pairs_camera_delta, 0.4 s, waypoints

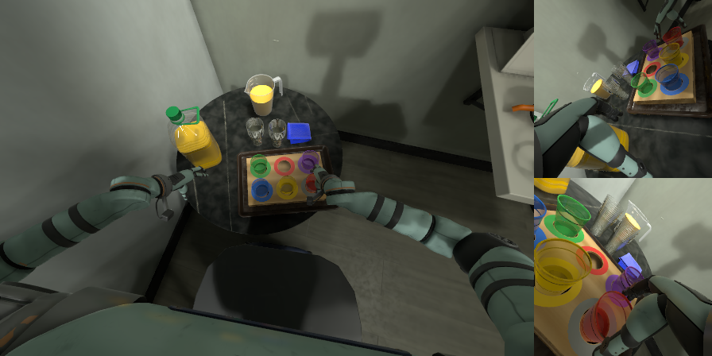R 186 14 685, 6 34 94, -12 -93 35, 81, tips 12 -8 104, 18 86 105, 3 87 106. L -238 27 595, 5 34 94, -56 79 -26, 81, tips 13 10 103, 18 -89 104, 3 -89 105. Base. Head 9 50. Camera 1158, -5 -34 -94

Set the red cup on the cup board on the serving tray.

R: position x=+0 y=+1 z=+2 grip=-11 thumb thumb_x=+0 thumb_y=+11 thumb_z=+1 index index_x=+0 index_y=-6 index_z=+0 middle middle_x=+0 middle_y=-7 middle_z=+0 | L: position x=+0 y=+0 z=+0 | base forward=+0 left=+0 turn_left=+0.0
